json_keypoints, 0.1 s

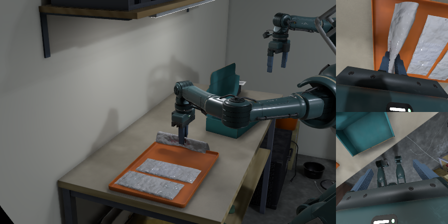R 402 -110 283, 0 0 -100, 0 -100 0, 110. L 473 431 75, 0 0 -100, -27 96 0, 15. Base. Camera -474 1485 738, 65 -67 -36, -71 -70 1
{"right": {"points": [401.7, -110.7, 403.3, 401.9, -45.5, 283.4, 401.6, -175.5, 283.2]}, "left": {"points": [473.0, 430.8, 194.6, 467.9, 447.5, 74.5, 477.3, 413.9, 74.6]}, "base": [0.0, 0.0, 0.000]}

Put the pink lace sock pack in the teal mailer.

{"right": {"points": [401.6, -110.6, 403.2, 401.8, -45.4, 283.3, 401.6, -175.4, 283.1]}, "left": {"points": [451.5, 416.8, 224.5, 445.8, 430.6, 104.5, 456.4, 402.6, 104.6]}}
